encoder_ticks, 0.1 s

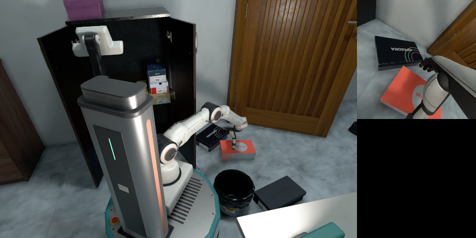R joints 22 76 55 -123 -39 108, 796 -186 153, -6 -1 -100, 91 41 -6, 136, tips 22 -35 163, 30 167 165, 5 168 166, -17 169 160, -40 165 133. Torso joints 25. Base. Camera -602 -446 1315, 73 39 -56, 44 -90 -5
2298,2914,2673,649,1600,3274,136,22,-35,163,30,167,165,5,168,166,-17,169,160,-40,165,133,25,0,0,2048

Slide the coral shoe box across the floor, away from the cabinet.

2295,2917,2668,654,1604,3271,136,21,-35,163,30,167,165,5,168,166,-17,169,160,-40,165,132,25,0,0,2048
